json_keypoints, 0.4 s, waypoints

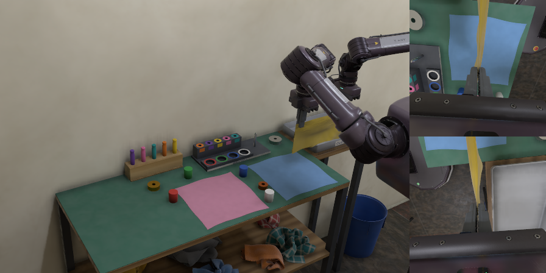R 504 -88 205, 0 0 -100, 100 4 0, 3. L 495 123 203, 0 0 -100, -100 -4 0, 2. Base. Camera -749 1236 1038, 76 -43 -49, -47 -88 4
{"right": {"points": [504.0, -87.4, 325.1, 492.6, -88.1, 205.1, 515.1, -87.2, 205.1]}, "left": {"points": [494.2, 122.9, 323.3, 483.3, 122.7, 203.3, 505.7, 123.7, 203.3]}, "base": [0.0, 0.0, 0.000]}

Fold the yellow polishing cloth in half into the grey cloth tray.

{"right": {"points": [503.9, -87.2, 325.1, 493.5, -88.2, 205.1, 513.8, -87.4, 205.1]}, "left": {"points": [494.0, 123.2, 323.4, 484.3, 122.9, 203.3, 504.3, 123.7, 203.4]}, "base": [5.1, -79.7, -0.001]}
